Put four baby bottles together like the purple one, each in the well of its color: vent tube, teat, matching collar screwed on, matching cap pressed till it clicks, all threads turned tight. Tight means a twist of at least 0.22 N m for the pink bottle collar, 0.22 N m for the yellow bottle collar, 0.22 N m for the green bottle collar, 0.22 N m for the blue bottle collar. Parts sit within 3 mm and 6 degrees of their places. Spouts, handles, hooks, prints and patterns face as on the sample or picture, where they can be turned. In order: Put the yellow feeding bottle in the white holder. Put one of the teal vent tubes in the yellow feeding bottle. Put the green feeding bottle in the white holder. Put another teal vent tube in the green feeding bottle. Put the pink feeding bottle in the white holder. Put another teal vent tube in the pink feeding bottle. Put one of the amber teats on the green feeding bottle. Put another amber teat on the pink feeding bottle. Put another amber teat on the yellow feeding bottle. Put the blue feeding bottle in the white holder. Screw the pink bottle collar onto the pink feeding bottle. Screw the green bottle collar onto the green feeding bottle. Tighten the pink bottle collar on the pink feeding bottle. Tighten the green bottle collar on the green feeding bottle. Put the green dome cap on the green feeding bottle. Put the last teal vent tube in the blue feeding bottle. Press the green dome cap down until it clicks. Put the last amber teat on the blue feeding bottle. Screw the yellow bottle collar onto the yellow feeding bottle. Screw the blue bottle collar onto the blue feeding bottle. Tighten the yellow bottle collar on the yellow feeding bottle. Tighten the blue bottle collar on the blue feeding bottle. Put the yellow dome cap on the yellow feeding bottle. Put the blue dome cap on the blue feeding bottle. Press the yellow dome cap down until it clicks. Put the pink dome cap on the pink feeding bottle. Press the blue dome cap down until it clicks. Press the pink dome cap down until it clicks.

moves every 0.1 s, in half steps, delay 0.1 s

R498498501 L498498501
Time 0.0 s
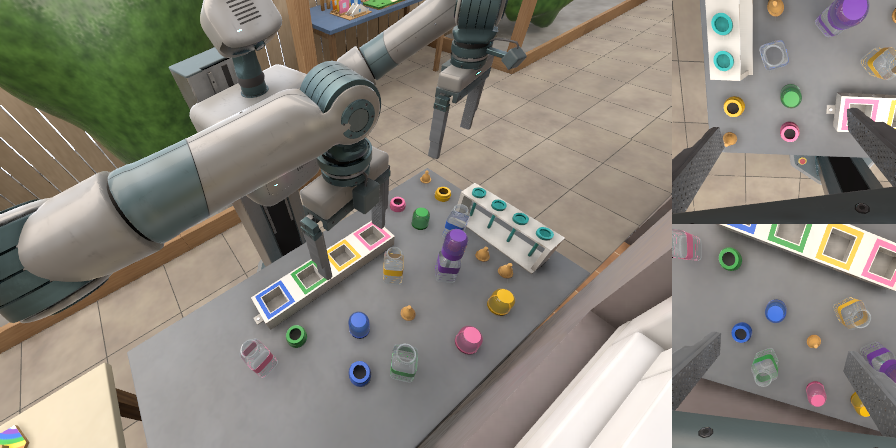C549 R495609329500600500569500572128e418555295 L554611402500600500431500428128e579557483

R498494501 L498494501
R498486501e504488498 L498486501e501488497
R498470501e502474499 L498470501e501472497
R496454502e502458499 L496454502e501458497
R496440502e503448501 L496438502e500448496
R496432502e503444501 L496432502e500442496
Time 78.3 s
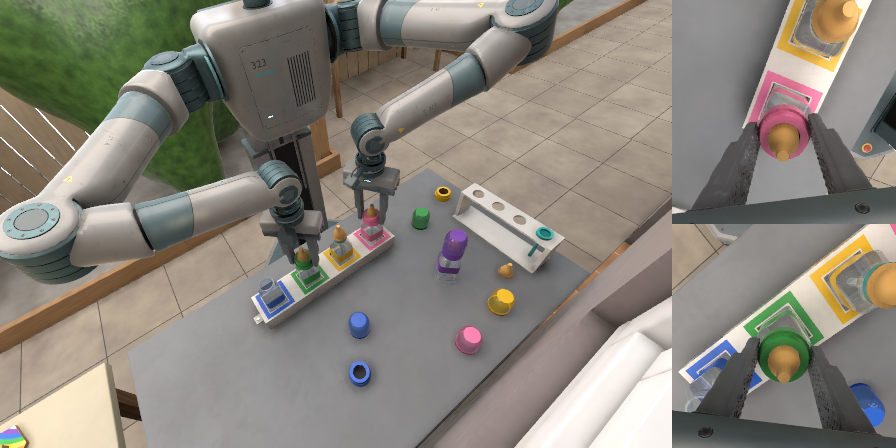C549 R462660357500600500596500472050e389575318 L507660389500600500413500549051e580558414

R502500504500652500500e496524502 L499500503500648500500
R501500502500652500500 L501500502500648500500
R501500502500652500500 L502500504500648500500e488478495
R501500502500652500500 L502500504500648500500
R501500502500654500500e495520503 L502500504500648500500
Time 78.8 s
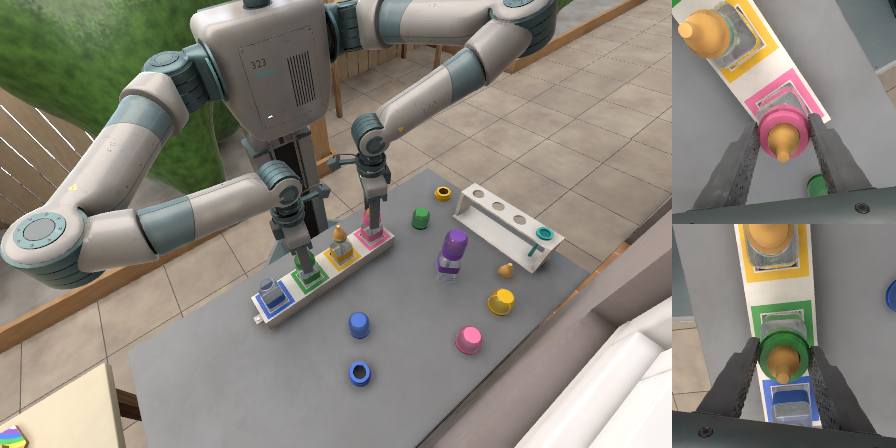C549 R462661357500600500526500403050e388580318 L507660389500600500495500600051e578554413

R501500502498654501500 L501500502500648500500
R501500502498654501500 L501500502501648497500
R501500502498652501500 L501500502499648498500
R501500502497652499500e496524505 L501500502499648498500e487480493
R501500502497650499500 L501500502499646498500
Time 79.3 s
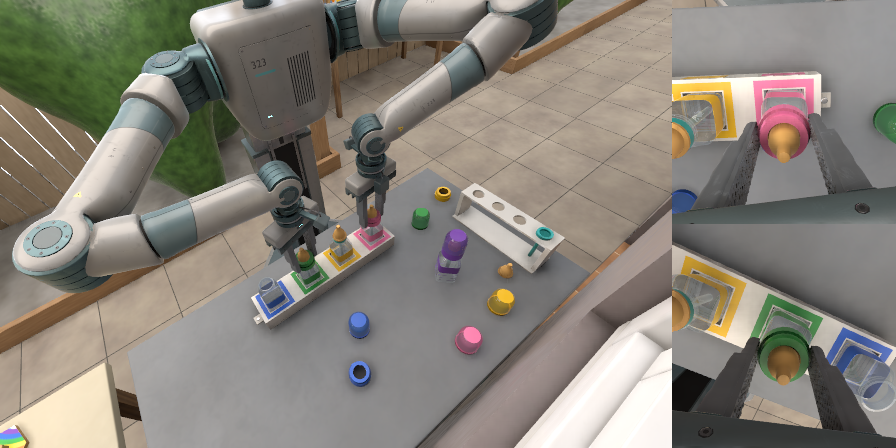C549 R462661357500600501430500429050e388585319 L507661389499600500581500558051e577550412

R501500502497638499500 L501500502499636498500
R501500502500622500500 L501500502499620498500
R501500502500600500504e499514503 L501500502500600500500
R501500502500578500500 L502500504500578500500
R502500504500550500500 L502498504500550500500
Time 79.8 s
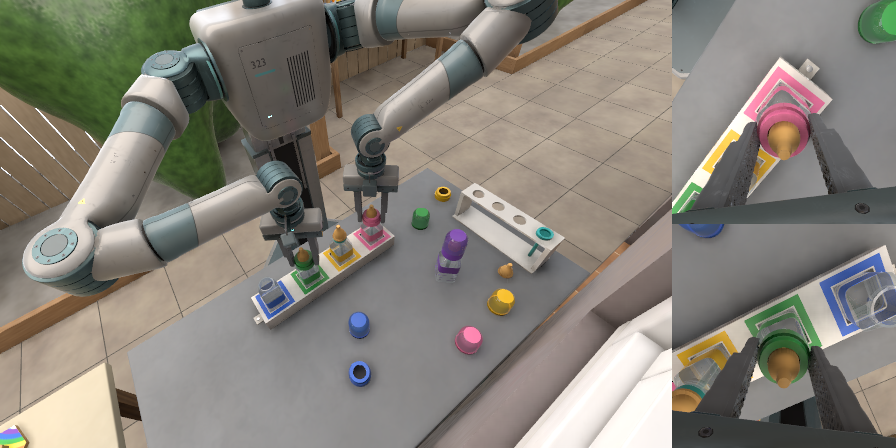C549 R462661357500600500400500505051e387589320 L507661389500600500598500480051e575547411

hold
hold
L502498504
hold
hold
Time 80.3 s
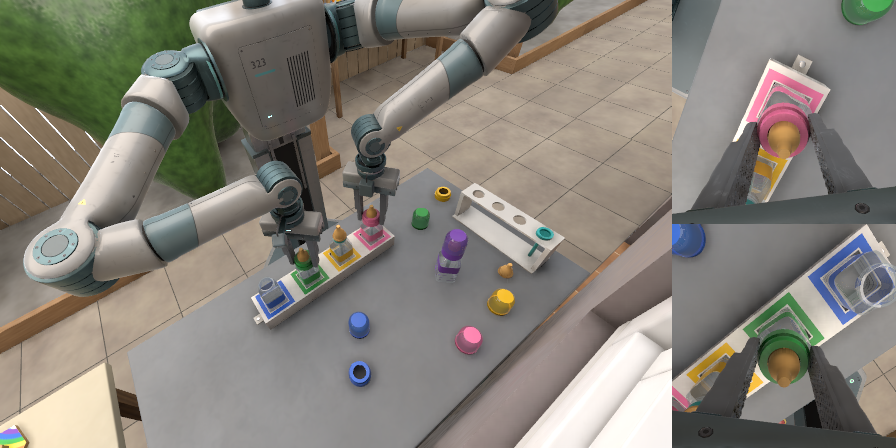C549 R462661357500600500402500520050e386589320 L507661389500600500594500465051e574546411

hold
hold
R502498504500510500500 L502498504500512500500
R502498504500522500500 L502498504500522500500e495492498
R502498504500530500500 L502498504500532500500
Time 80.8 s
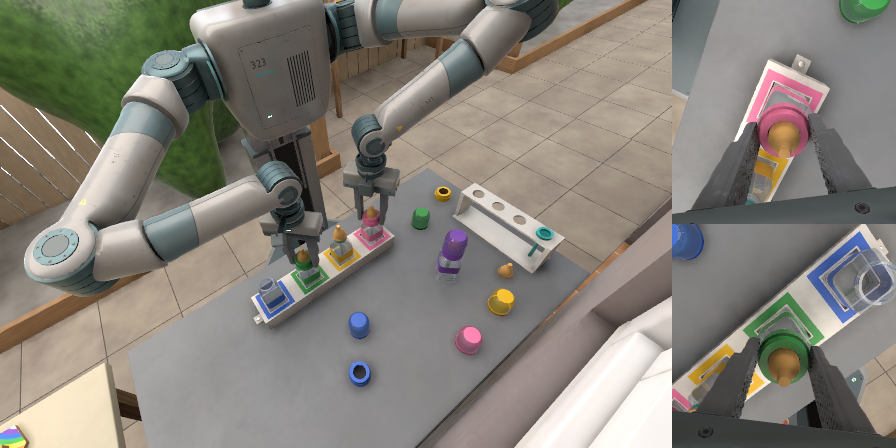C549 R462661357500600500403500524050e387590320 L507661389500600500592500462051e574546411

R502498504500534500500 L502498504500534500500
R502498504500528500500 L502498504500528500500
hold
hold
L501500502499506498500
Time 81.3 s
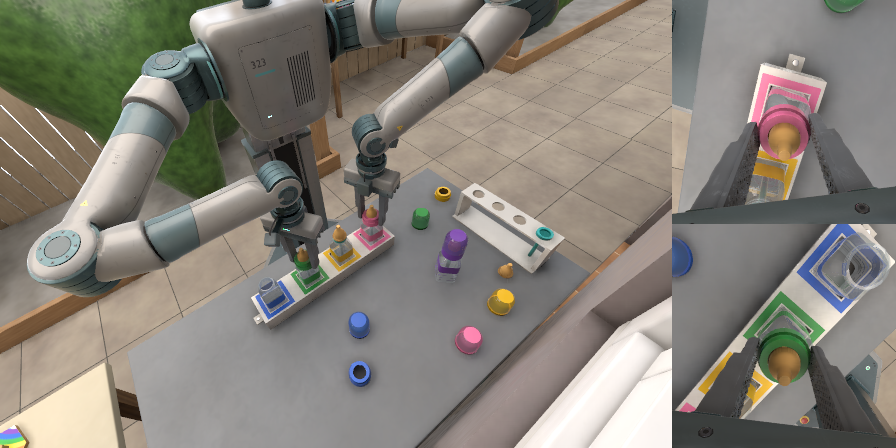C549 R462661357500600500408500538051e387591320 L507661389500600500585501448051e574545411

hold
hold
R501500502500504500513 L501500502498502501513
R501496502 L501496502
R502482504500502500500 L501482502
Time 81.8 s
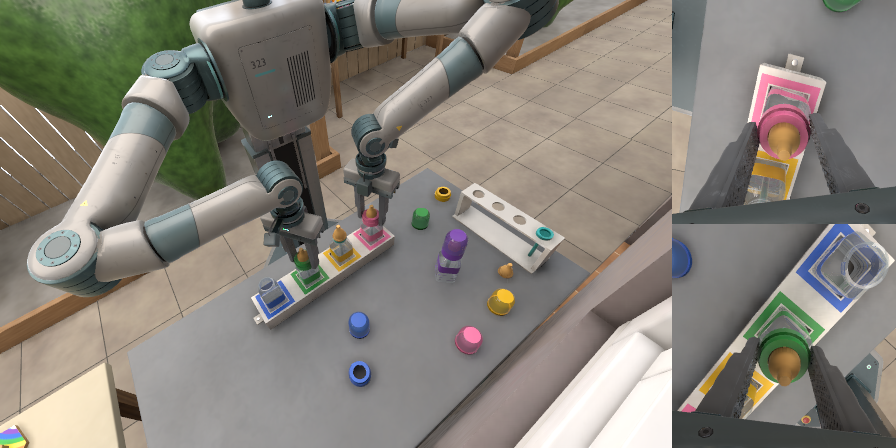C549 R462661357500600500408500539063e387591320 L507661389500600500585500447064e573545411

R503462505 L499462503
R505426506 L501428502
R509396509e521434489 L507398501499498498500
R518380513e535424489 L521382501499494498500
R531384520e551426489 L535386498502490499500
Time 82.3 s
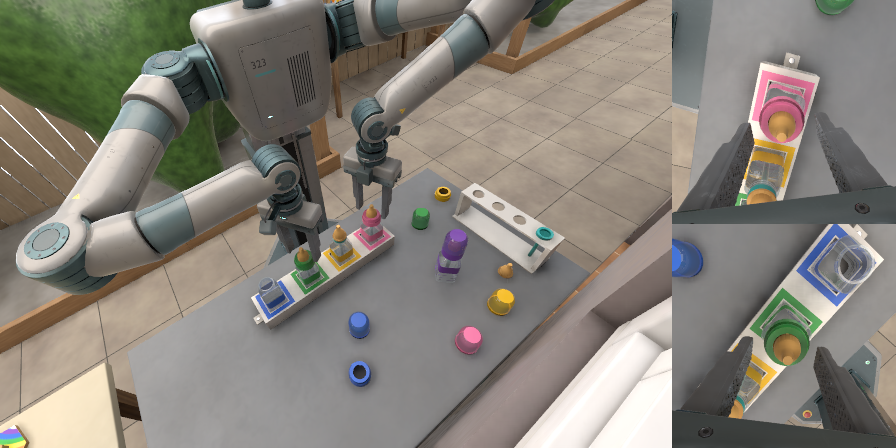C549 R463650357500600500408500540064e388586319 L508649388500600499585500447064e574538415

R557414536e580446490 L563418492500482500500
R582448550500498500500 L592456486501474502500
R607478564 L616490480500466500500e563510578
R621496572500496500503 L633512478500460500490e563524573
R627508576 L639526477500458500500
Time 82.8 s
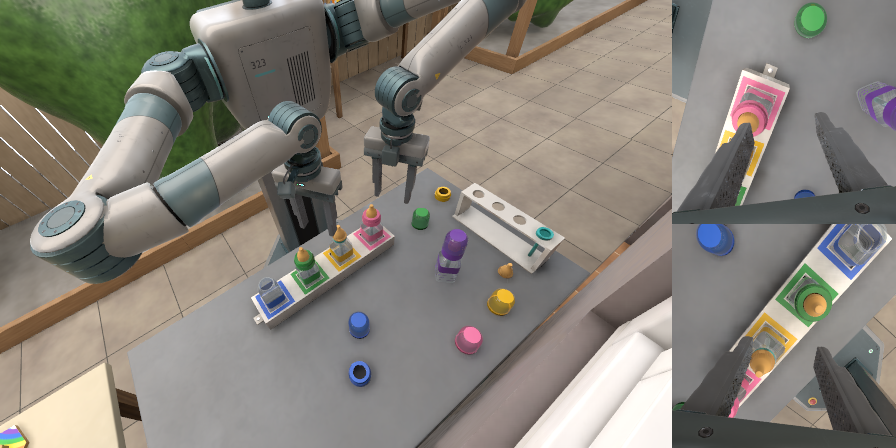C549 R477636365500600500408500539065e404575317 L523637386500600500592500460064e582529429

R628512578500496500500 L641532476500456500500e567562569
R626514578 L641532476499456498500e564570566
R628512578500496500500 L644534477501458497500e553562558
R628514578499496498500 L643532475499458498500e546566555
R627514576 L643532475499458498500e542568550
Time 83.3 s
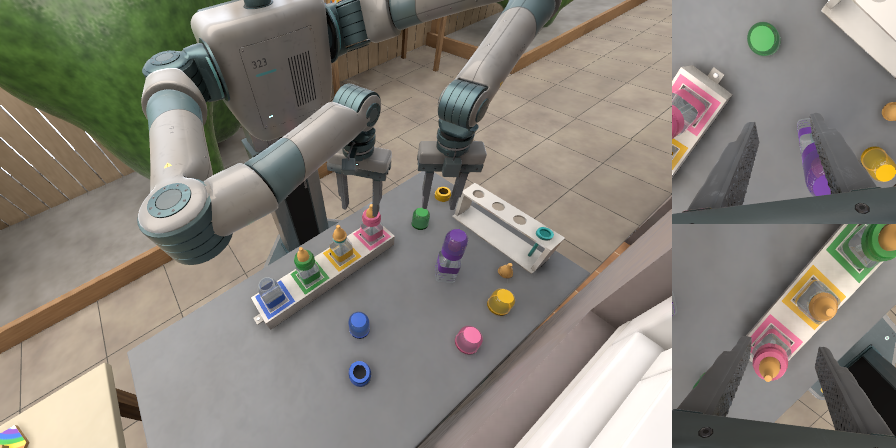C549 R502639380499600500407499537067e436577324 L551644381499600500599501489054e595539443

R622520574499496498500 L641532476499456498500e533560542
R618530571 L642532474499456498500
R608554565 L642532474499456498500
R598576557501498497500 L640532475499458498500
R586596552 L639532473501458497500
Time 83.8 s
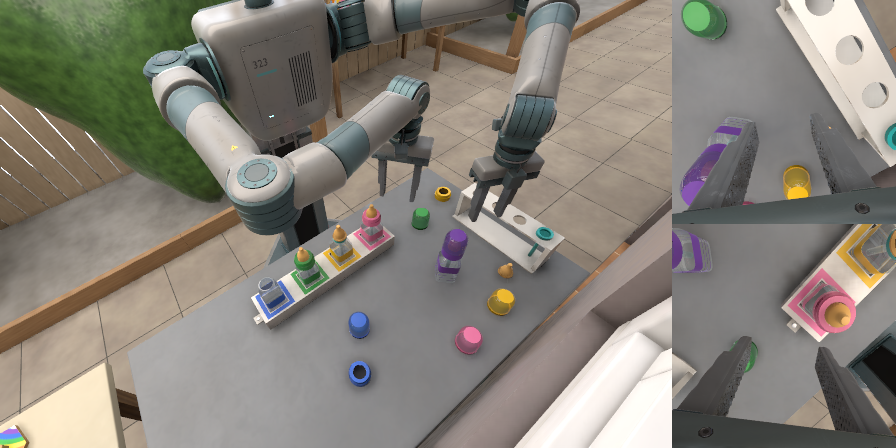C549 R526645394499600500406499535067e462580337 L579651376499600500598501519054e601550451

R579608547501498497500 L639532473501458497500e502536490
R575612544 L637530474499458498500e499536480
R571608542498498496500 L629528476499460498500
R559590535 L607522480499466498500
R542568525498498496500 L579516486499476498500
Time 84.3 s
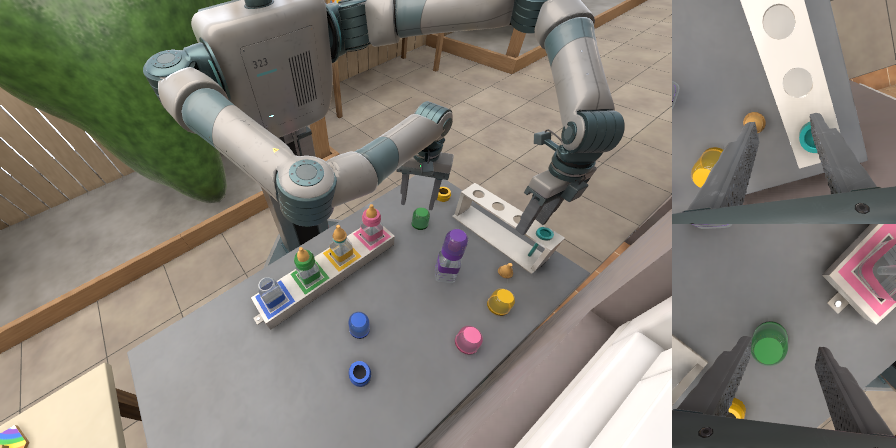C549 R542666404499600500406499534067e475592351 L607657371499600500589501545054e602557450

R523540513 L545508492498486496500
hold
hold
hold
hold
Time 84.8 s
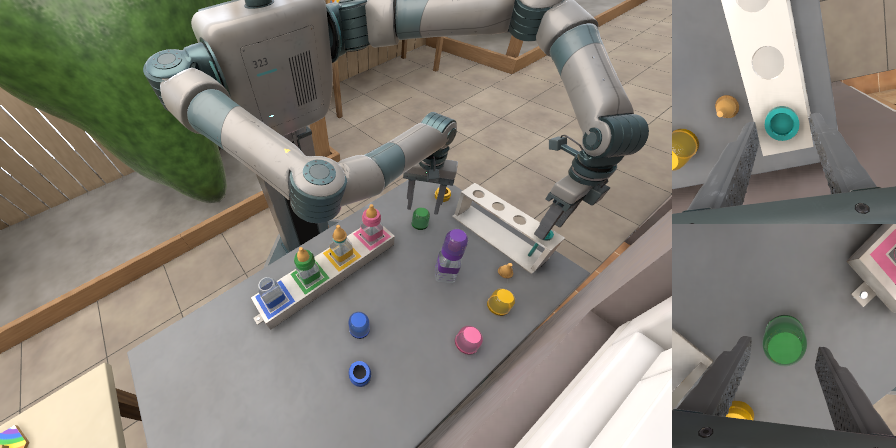C549 R547673406500600500406500533067e479597356 L615659369500600500585500553054e602561449

hold
hold
L495496498
R493498499 L492496497
hold
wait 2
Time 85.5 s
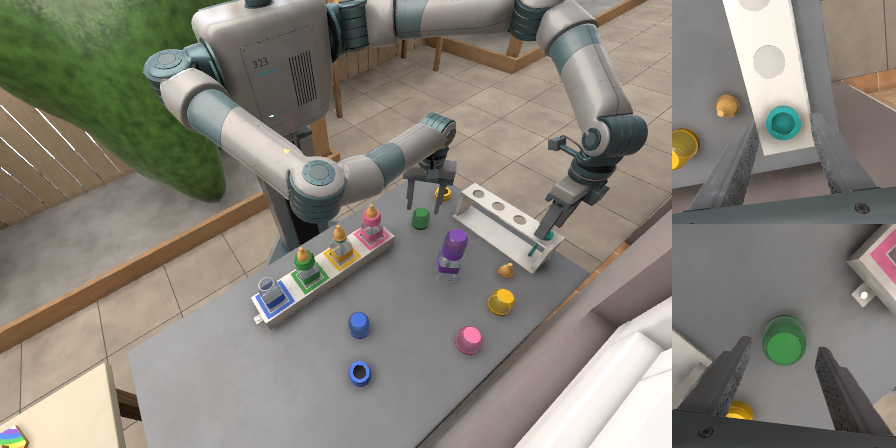C549 R546673406500600500406500533067e478597356 L614659369500600500585500553054e602561448

hold
R498532501
R498562501
R498562501
R498540501502500499481
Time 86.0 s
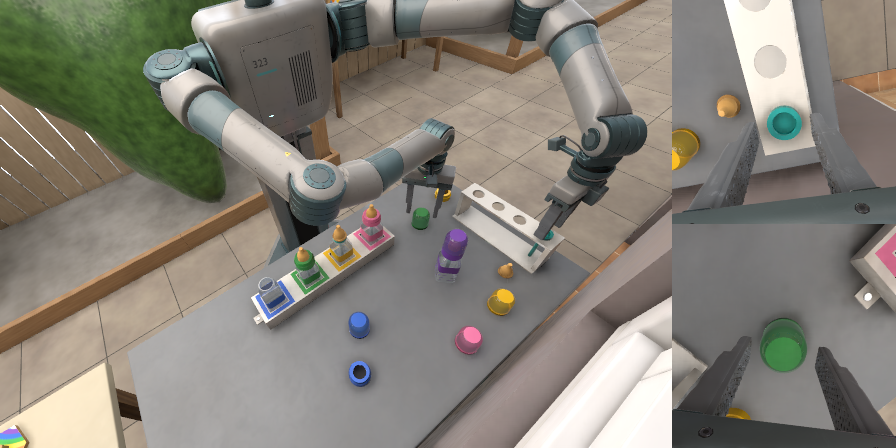C549 R546679406500600500406500533067e478599357 L614659369500600500585500553054e602561448

hold
R498504501
R498502501500500500500
R497500499
R495490494
R488472486
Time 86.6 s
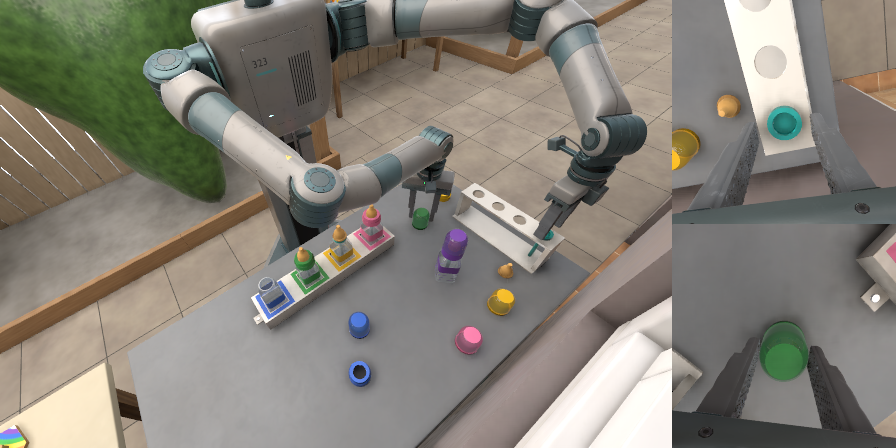C549 R546682406500600500406500533050e478602357 L614659369500600500585500553054e602561448

R477444469
R463418451
R451402435
R444392428
R439388426
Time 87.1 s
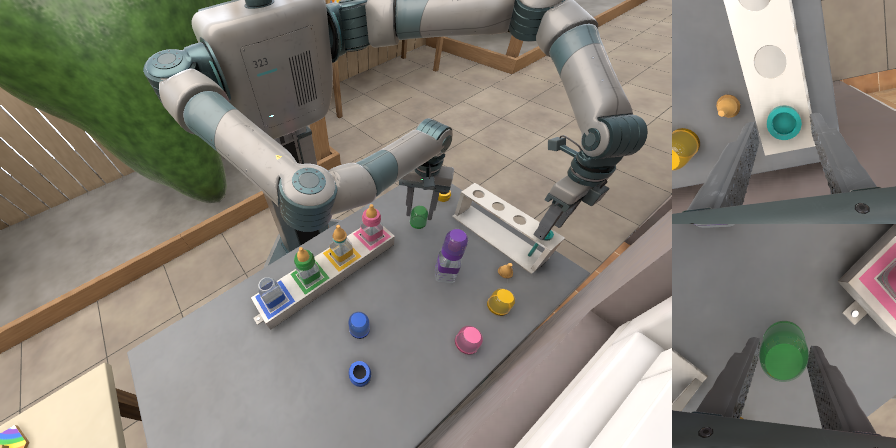C549 R542671399500600500406500533050e473596350 L614659369500600500585500553054e602561448

R437388427
R433388427
R429390429
R419402427
R408418426
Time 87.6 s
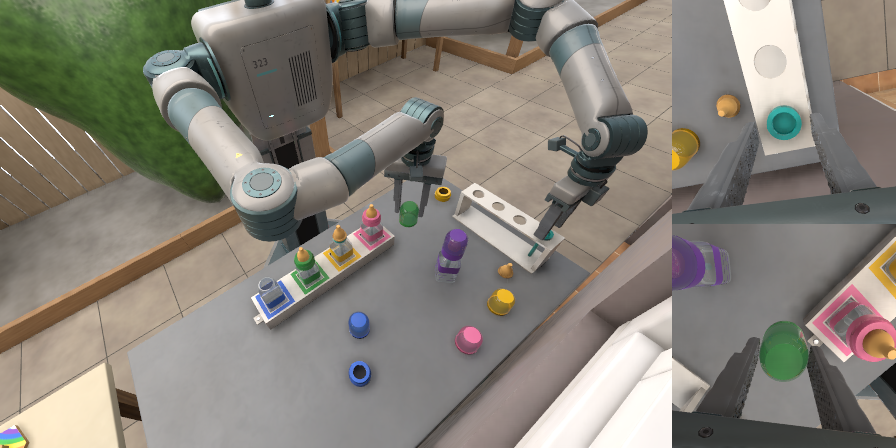C549 R530650384501600500406500533050e460583336 L614659369500600500585500553054e602561448

R396436426
R387450426
R377460429e370472446
R369466435
R365472444
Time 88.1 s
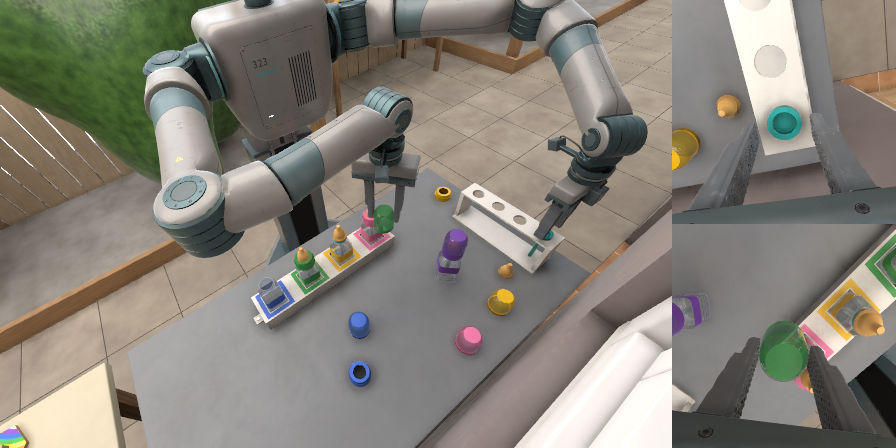C549 R511637370501600500406500533050e439575324 L614659369500600500585500553054e602561448

R360480451
R357492459
R355500467
R356506475
R363506483
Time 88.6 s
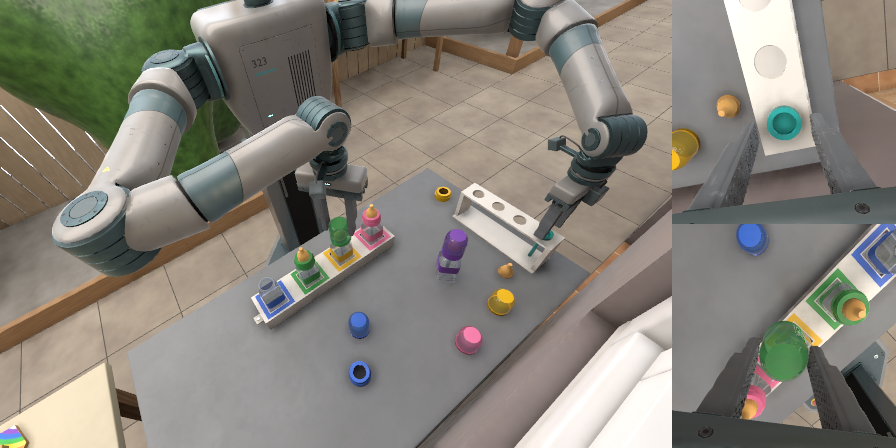C549 R484634359501600500406501533050e410573318 L614659369500600500585500553054e602561448

R387506491
R415504497
R448502500
hold
hold
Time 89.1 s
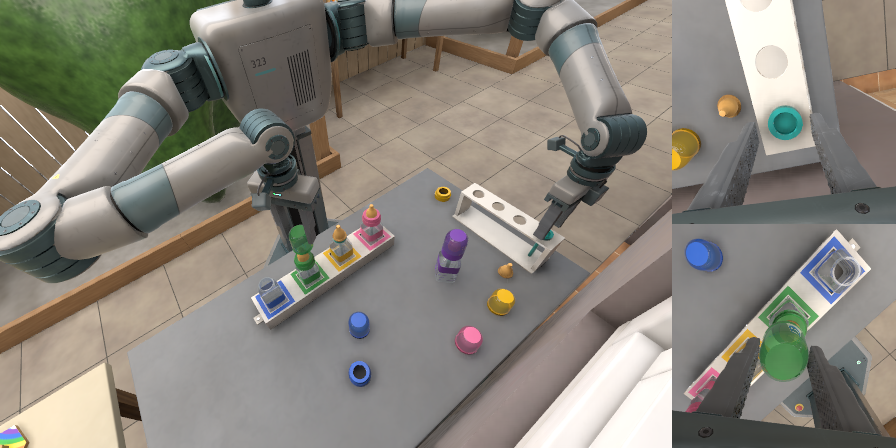C549 R463635357501600500406501533050e388574318 L614659369500600500585500553054e602561448

hold
hold
hold
R498524501 L497512504
R498548501e498524501 L497526504
R498566501e496538502 L497528504e496518484
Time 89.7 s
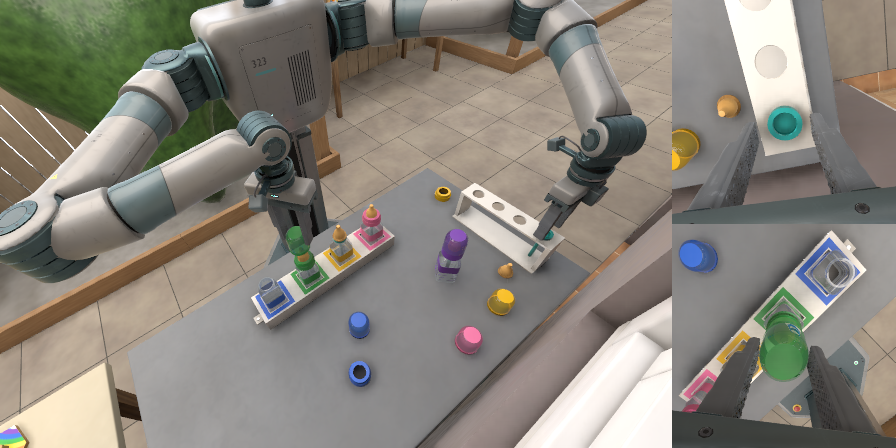C549 R462637357500600500406500533050e387574318 L614660369500600500585500553054e602561448

R498568501 L499518503500500500479
R498556501500500500497
R497542504 L499500503
R499524503
R499514503499498498511 L498496501
